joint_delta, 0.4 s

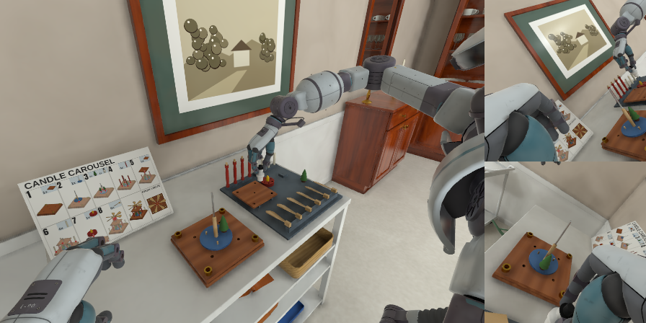R joints 130 42 -109 109 104 -39 -12, 676 -9 210, 1 3 -100, 31 95 3, 5, tips 21 40 153, 24 76 154, 9 55 79. L joints 29 51 43 99 104 -89 -46, 559 599 295, 37 -35 -86, -61 60 -51, 62, tips 22 -17 153, 30 -99 154, 6 -99 154. Torso joints 444. Camera 224 640 664, 56 -68 -47, -77 -63 -2

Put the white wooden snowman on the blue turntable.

R490394562411583446408495t502511497i502489497m500500500 L501500501500501500501501t500500500i500500500m500500500 T499
